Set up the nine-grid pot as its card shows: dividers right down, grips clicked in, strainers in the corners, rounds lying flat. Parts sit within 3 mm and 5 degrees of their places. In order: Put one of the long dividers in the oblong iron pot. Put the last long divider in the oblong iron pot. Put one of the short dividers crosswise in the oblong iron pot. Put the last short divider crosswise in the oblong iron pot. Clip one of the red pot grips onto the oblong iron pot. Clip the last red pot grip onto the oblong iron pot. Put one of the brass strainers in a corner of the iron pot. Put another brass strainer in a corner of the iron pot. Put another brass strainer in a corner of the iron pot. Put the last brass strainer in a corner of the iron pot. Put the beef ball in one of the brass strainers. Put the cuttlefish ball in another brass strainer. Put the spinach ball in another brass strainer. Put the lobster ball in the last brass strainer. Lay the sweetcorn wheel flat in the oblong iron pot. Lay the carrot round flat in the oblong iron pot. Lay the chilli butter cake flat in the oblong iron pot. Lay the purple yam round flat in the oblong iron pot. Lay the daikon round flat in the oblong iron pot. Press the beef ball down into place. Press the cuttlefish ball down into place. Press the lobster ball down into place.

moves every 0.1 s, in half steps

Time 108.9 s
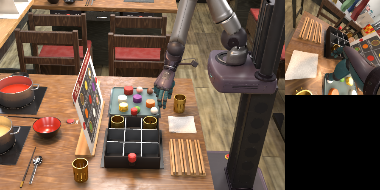C532 R534731616499600499459499409069t515505624i524589626m507589625r490540566l479539559e560595663

R591504614500472497500
R586506608500476497500
R570510587
R552512564
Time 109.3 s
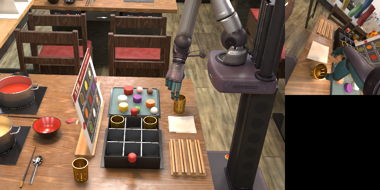C532 R547731634500600499472499404069t515505624i524589626m507589625r490540566l479539560e566594671

R531510537
R516506518
hold
hold
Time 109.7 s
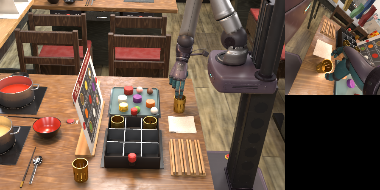C532 R551733638501600500473500404069t515505624i524589626m507589625r490540566l479539560e566594673

hold
R501500501
hold
R501506501
R500518503501498501500
R500530503
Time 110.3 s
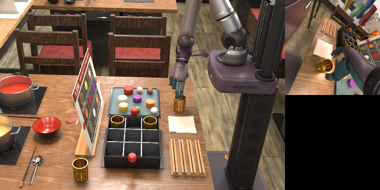C532 R551734638500600500473500404069t515505624i524589626m507589625r490540566l479539560e565595674

R500538503
R501538501
R503534500
R503524500
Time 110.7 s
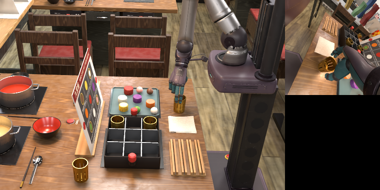C532 R551740639500600500473500404069t515505624i524589626m507589625r490540566l479539560e558601679

hold
hold
hold
Rt500506500i500496500m500495500
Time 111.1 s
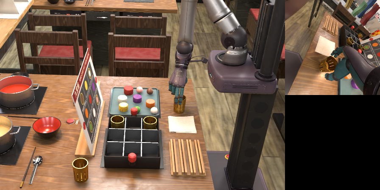C532 R551741639500600500473500404069t515505624i524589626m507589625r490540566l479539560e557603680

hold
Rt500506500m500495500
Rt500505500i500496500m500495500
Rt500504500i500496500m500495500
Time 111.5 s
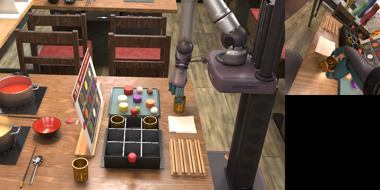C532 R551741639500600500473500404056t515512624i524584626m507583625r490540566l479539560e557603680

Rt500504500i500496500m500495500
Rt500504500i500495500m500495500
Rt500499500i500495500m500501500
Ri500495500m500501500
Rt500504500i499499500m500498500
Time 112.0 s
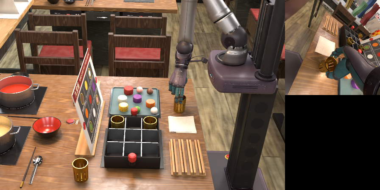C532 R551741639500600500473500404054t515511624i524579626m507581625r490540566l479539560e557603680

Rt501510499i499498499m500495499r500500497l500500498
Rt501512499m500494499
R500488500i500496499r500500497l501500497
R500468500r500500497l501501497
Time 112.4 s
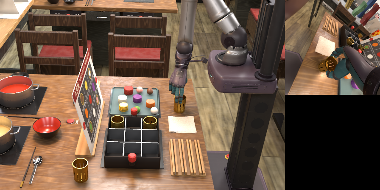C532 R550741639500600500473500404051t515514624i524580625m507580625r490540563l479539557e557603680

R496438493t500509499r500500497
R490408482r500500497l500500498
R475394463r500500497l500500498
R458394444
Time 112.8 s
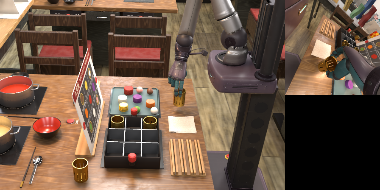C532 R548729636500600500473500404051t515514624i524580625m507580625r490540560l479540554e570591668

R443412425500508500500r500501497l500501498
R431434411499522501500
R422456401499532501500
R417474392499534501500r499501499l500501498
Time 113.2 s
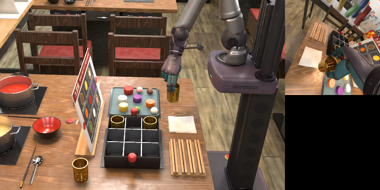C532 R540718625500600501468501405051t515514624i524580625m507580625r491541557l479541552e580585657

R410486387499532501500
R410494385499530501500e441520483
R409496383499528501500r500501499
R409498383499528501500
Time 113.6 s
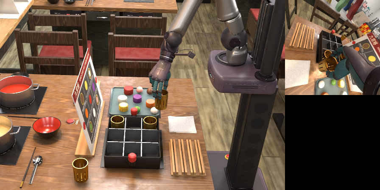C532 R524716604500600501450500413051t515514624i524580625m507580625r490542557l478541551e573588653

R407498384499526501500
R407498384499526501500
R407496387499526501500e462528397
R410496390499526501500e483526365
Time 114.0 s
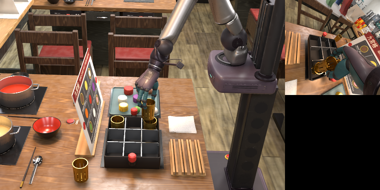C532 R509716585500600500438500421051t515514624i524580625m507580625r490542556l478541551e563593643

R411496389500526500500e503530342
R410496387500528500500e517542330
R410498390501530501500e530556323
R414502395500534503500
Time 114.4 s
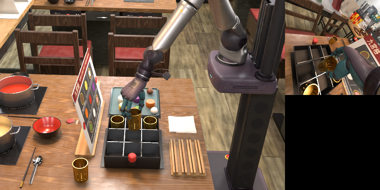C532 R497716569501600500429501430051t515514624i524580625m507580625r490542556l478541551e565599617

R419506401500534503500
R423514405
R432524416
R450534438
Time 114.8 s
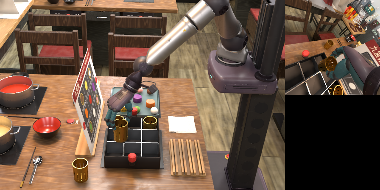C532 R483718551501600500418501442051t515514624i524580625m507580625r490542556l478541551e569612594

R468536461500502503500
hold
hold
hold
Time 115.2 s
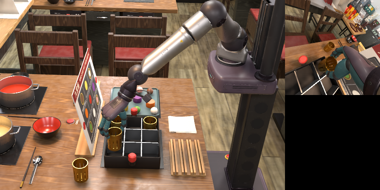C532 R479723546500600500418500443051t515514624i524580625m507580625r490542556l478541551e567619589

R501500501
hold
hold
R503512503501500501500
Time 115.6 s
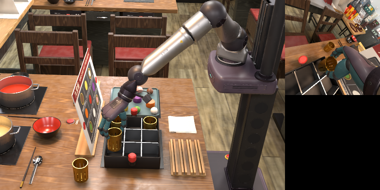C532 R478723546500600500418500443051t515514624i524580625m507580625r490542556l478541551e567619589

R504528502504500502500
R504550502
R503562500e475532493
R503564503e467532500
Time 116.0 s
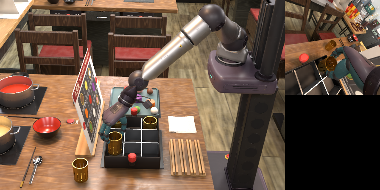C532 R479730546499600502418501443051t515514624i524580625m507580625r490542556l478541551e565623587

R503556503e469528501
R503544503e474524501
R501534501e480518502
R503522503e486514499
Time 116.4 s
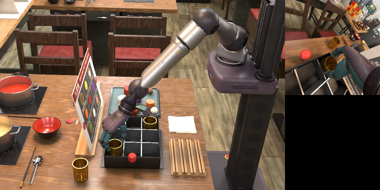C532 R479738546499600502418501443051t515514624i524580625m507580625r490542556l478541551e560626588

Re493510498
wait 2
Rt501505500i500497500m500497499
R501500501t500501500i500499500m500499500
Rt500498500i500502500m500502500
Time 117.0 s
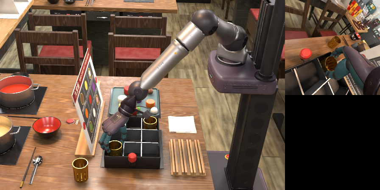C532 R479740546499600502418501443052t515513624i524580625m507580625r490542556l478541551e560627588

Rt500496500i500504500m500504500
Rt500493500i500507500m500507500r500499501l500499501
Rm500507500r500497503
Rr500498506l500499504
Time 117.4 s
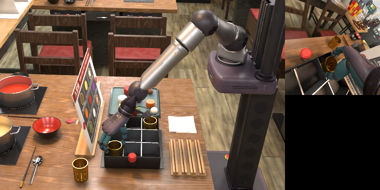C532 R479740546499600502418501443065t515507624i524587625m507587625r490540558l478541552e560627588

Rt500499500m500504500l500499504
R501492501l501499506
R501474501i499500500m499500500r500500502
R496452496t500498500i499502500m499500500r500500502l501499504e522488491
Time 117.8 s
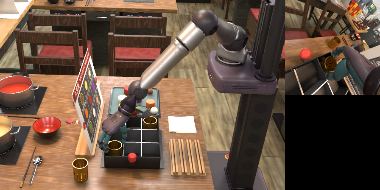C532 R479738546499600502418501443067t515506624i524588625m506589625r490540563l479539558e560627588

R477432483r500500502l500500502e525496483
R452426465499496501500r500500502
R428440446494488505500m501500500r500500502
R410460433490482509500
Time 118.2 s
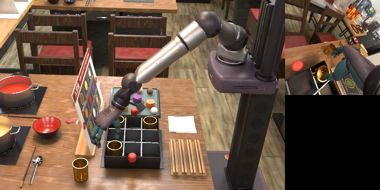C532 R471728539498600500420499440069t515504624i523589625m506589625r490540565l478539559e562627586

R398480425487478512500
R397496423487478512500
R401514428488482511500
R418528439491486508500
